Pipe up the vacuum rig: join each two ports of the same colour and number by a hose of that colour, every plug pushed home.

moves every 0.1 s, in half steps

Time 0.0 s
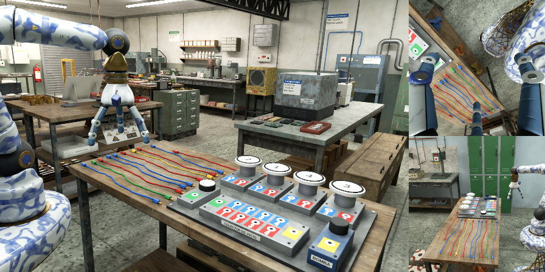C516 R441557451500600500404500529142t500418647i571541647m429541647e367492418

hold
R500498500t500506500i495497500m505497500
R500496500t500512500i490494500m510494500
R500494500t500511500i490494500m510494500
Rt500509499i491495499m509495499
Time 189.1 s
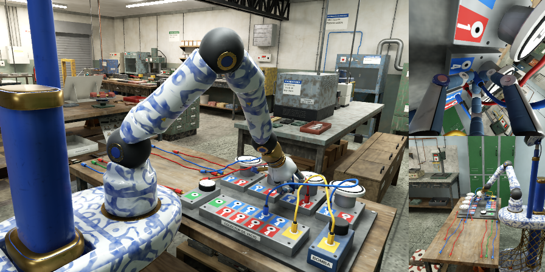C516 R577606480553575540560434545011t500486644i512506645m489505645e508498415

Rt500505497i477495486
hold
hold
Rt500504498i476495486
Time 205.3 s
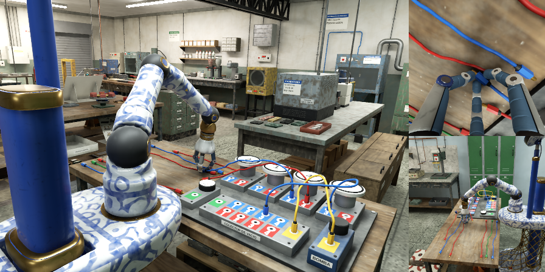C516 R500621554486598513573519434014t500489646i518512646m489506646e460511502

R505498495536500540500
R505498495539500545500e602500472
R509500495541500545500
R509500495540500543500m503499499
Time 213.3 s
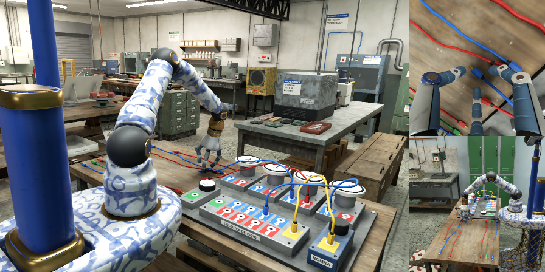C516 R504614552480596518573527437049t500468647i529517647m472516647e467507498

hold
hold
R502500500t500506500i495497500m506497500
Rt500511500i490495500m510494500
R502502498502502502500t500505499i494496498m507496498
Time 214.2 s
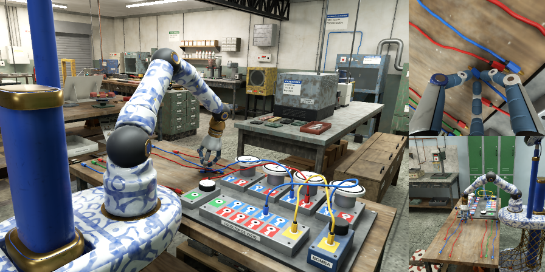C516 R505615552479596518572528436013t500484644i512507643m489507643e468507498

Rt500500501i500500501m500499500
R500500500t500493505i510505506m490506506
Rm488508507
hold
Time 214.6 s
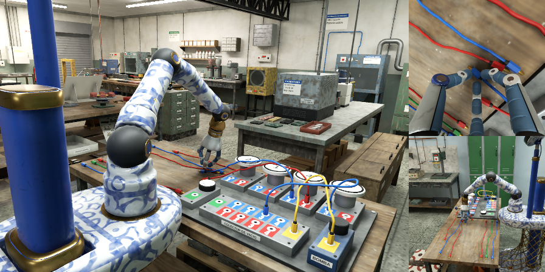C516 R505615552479596518572528436021t500481647i516509646m484509646e468507498

R498504498t500498500
R495508495
R495514493
R495516493
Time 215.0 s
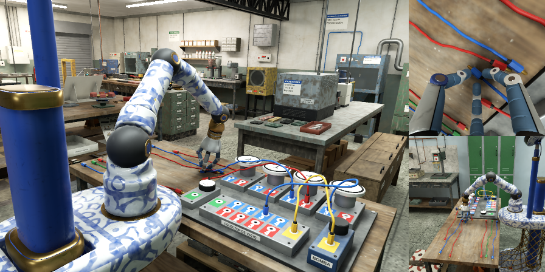C516 R504617551479596519572528436025t500480646i518510646m482510647e468507498

R497518495
R496516497
R498516500e495510507
R500514500
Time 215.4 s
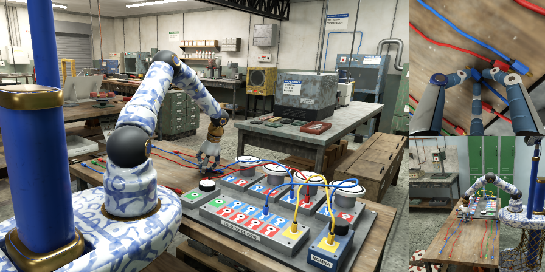C516 R503621551479596518572528436025t500480646i518510646m482510647e468509499

R500510500
R502506500
R498506502
R495504503
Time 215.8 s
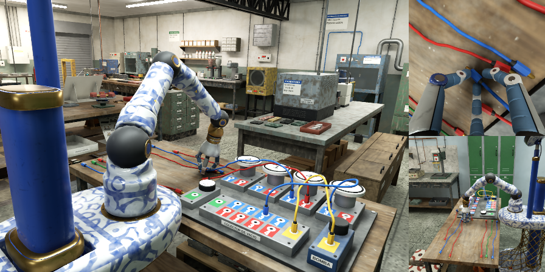C516 R503621551479596519572528436025t500480646i518510646m482510647e468509500

hold
R500504502
Rt500499501
hold
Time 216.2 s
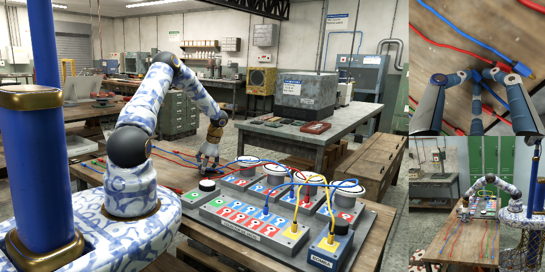C516 R503621551479596519572528436024t500481646i518510646m482510647e467510500

Rt500498502i499500500m501500500
R498504502502502502500t500498501i496498500m504498500
R497506504503502505500
R497506504505500507500i496498500m504497500
R495506505507500507500i495498500m504497500
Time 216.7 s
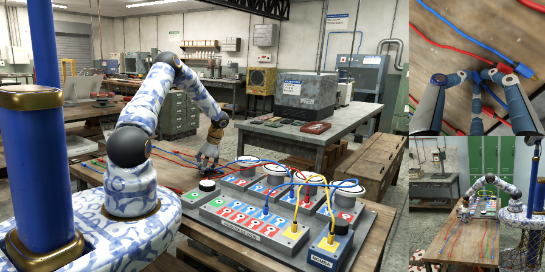C516 R502622552476595521570532437020t500480646i515508647m486508647e469510499

R495504505509500508500i495498500m501500500
R493504505509500508500t500502499i498499499m503499499
R495504503505500507500t500507497i493497496m508496496
Rt500511496i488494493m513493493
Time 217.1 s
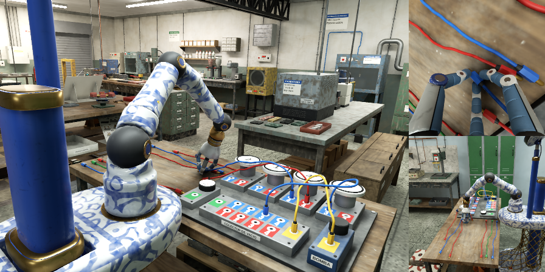C516 R502622553472592526569539438017t500480646i513506646m487507646e472510498

Rt500510496i486493492m514493492
hold
Rt500507497
Rt500510495i484493490m517492490
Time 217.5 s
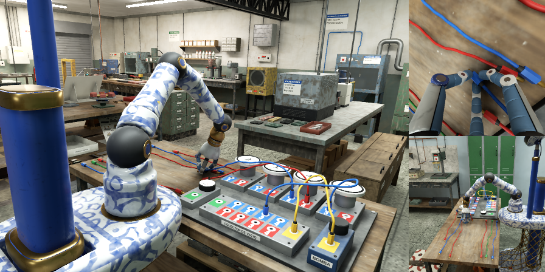C516 R501622553471592526568539439014t500482645i512505646m488506646e473510498

R500498500t500511495i482492489m518491489
R500494500m519491489
R500486498
R500480498i482494490
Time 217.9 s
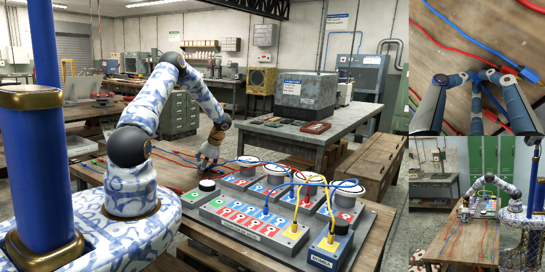C516 R501621553471592526568539438012t500484645i512504645m488506646e472509498

R500476500
R500478500
R500486500i481495490
hold
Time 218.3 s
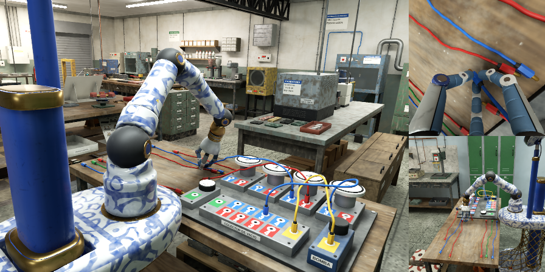C516 R501617553471592526568539438012t500485645i512505645m488506646e471507496

Rm519491488
Ri481495489m520492488
R500496500t500512493i476493485m524489483
R501488496t500516491i472490481m528487479
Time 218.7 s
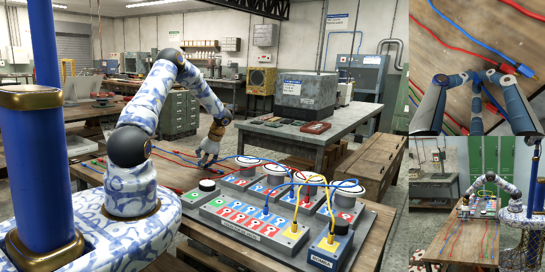C516 R501616553471592526568539438011t500485644i511505645m488506646e471507496

R502476490m529486479
R504460478i472490481
R504444464t500514493i472491481m528486479
R501430441
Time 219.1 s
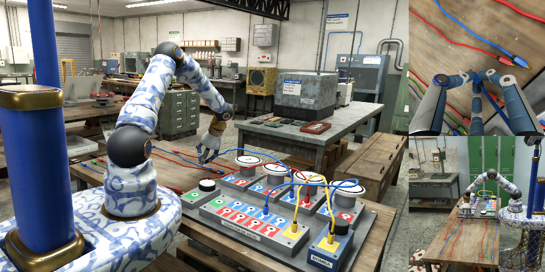C516 R502609549471592526568539438010t500486644i511505645m489506645e470501491

R498422423
R499422407
R500426399i471492480m529486478
R502434391
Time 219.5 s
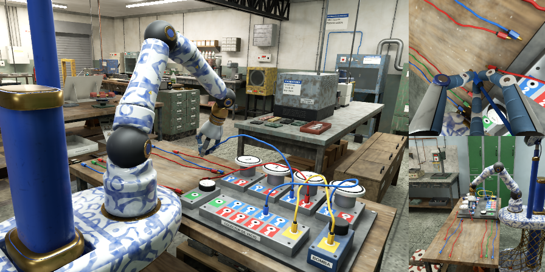C516 R502593530471592527568539438010t500486644i511505645m489507645e466487475

R503444385498496500500
R503454383496486499500
R506462388494476501500t500513493m529487479
R509470396493464503500
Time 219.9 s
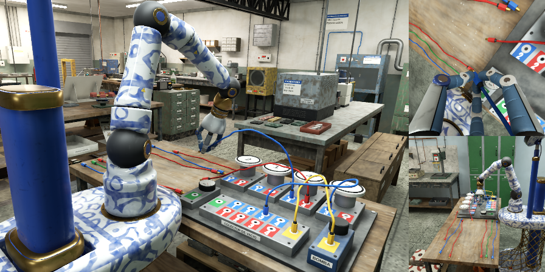C516 R502582506470592524574538444010t500487644i511505645m489507645e464479456

R511478407495454505500m529487478
R512486415497448508500i471492480
R513490421500446510500t500512493
R512494425505446509500
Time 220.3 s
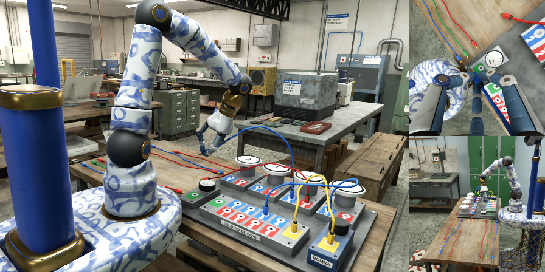C516 R504579487460591511587542472010t500487644i511505645m489507645e466478453

R514496427509446510500e516506511
R514498429513446508500e517506509
R515500432517448507500e518504501
R516502430522450504500t500512494i470493480e517500493
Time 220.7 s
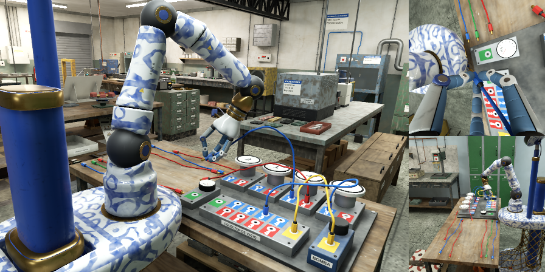C516 R506578472452588503588547510010t500487644i511506645m489507645e470479454

R518504428524452500500
R520508428527456496500
R522510429530458493500t500511494
R524512425533460487500i470493479
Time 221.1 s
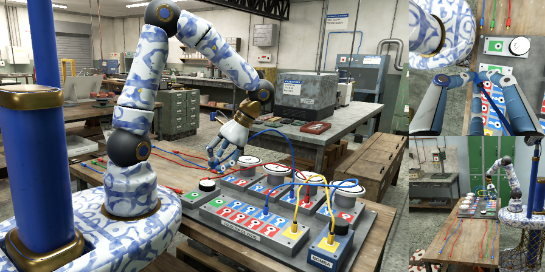C516 R510580457453588505579539547010t500487644i510506645m489507645e472478450

R527514423535466481500
R531518424536470476500
R534520427533474471500
R538524431532480467500
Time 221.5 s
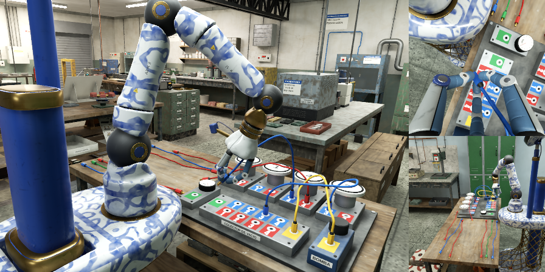C516 R517584442465592519570511571010t500487644i510506645m489507645e474478443

R541528436532484463500m530487477
R546530443529484458500t500510495i469493479
R551534450528486456500
R559536461524488453500
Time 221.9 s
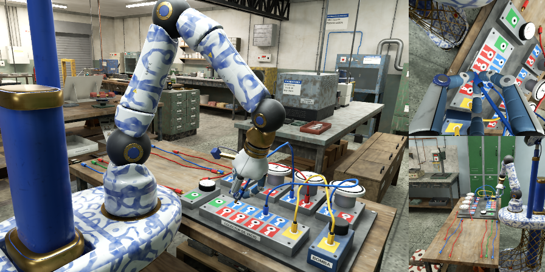C516 R527590430489592538560476577010t500486644i510506645m489507645e481479438

R569538475522488453500
R576540494520486455500
R583538514519486457500
R583532538516484462500
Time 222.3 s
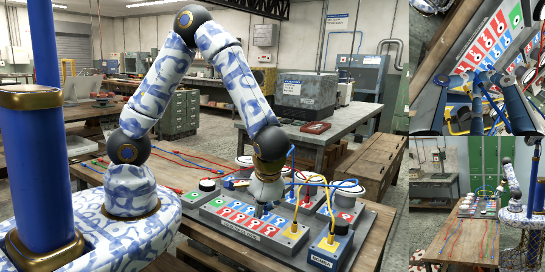C516 R543598428512585552540448576010t500486644i510506645m489507645e494485433

R576526555515482470500t500509495e552534502
R559520560511484482500
R544516554508490491500
R526512539i469494479
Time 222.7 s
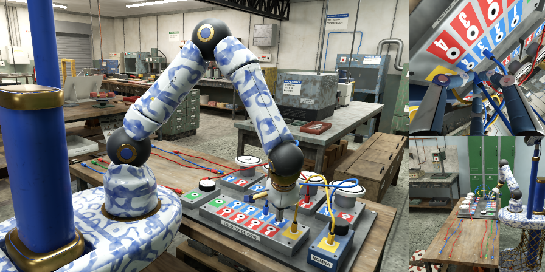C516 R556603438518578560524438574010t500486644i510506645m489507645e503492434

R512512524502498498500t500509496
R504506511t500517490i475485481m527484480
R501502504500500498500
hold
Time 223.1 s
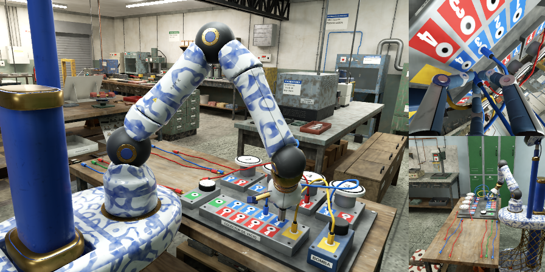C516 R558605441518578560523437574009t500486644i511504645m489506645e505493435

hold
hold
hold
R500500500495500503500
